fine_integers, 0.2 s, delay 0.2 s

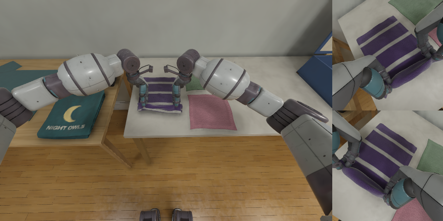R 640 -60 67, -61 4 -79, 79 7 -61, 0, tips 23 50 151, 30 71 154, 6 70 152. L 643 129 67, -60 -4 -80, -80 6 60, 2, tips 21 -46 152, 29 -69 154, 6 -68 153. Base. Head 0 54. Camera 192 0 624, 58 0 -81, 0 -100 0
63998,-5967,6653,-17659,-18726,5611,18,2282,5011,15123,2979,7105,15372,610,7034,15221,64296,12937,6737,17877,-18715,-5536,234,2147,-4597,15243,2943,-6927,15412,635,-6815,15283,0,0,0,7,9498

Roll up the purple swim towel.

65878,-5980,5628,-16914,-17896,6670,0,2376,6700,14505,2879,5714,14876,602,6633,15130,66188,12991,5784,17070,-17887,-6528,0,2399,-6724,14430,2921,-5535,14827,658,-6416,15111,0,4,-3,7,9524
